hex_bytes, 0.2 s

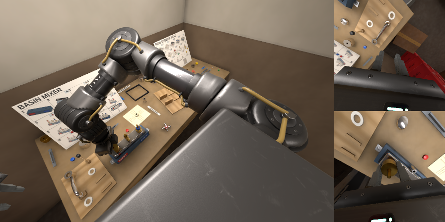R -259 545 189, 0 100 0, -19 0 98, 40. L -456 411 -2, -1 100 0, -25 0 -97, 31. Base. Camera 643, 0 79 61, 100 0 0

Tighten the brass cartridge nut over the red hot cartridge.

8008008008027FED4ABA0800800800800800800B85800800800
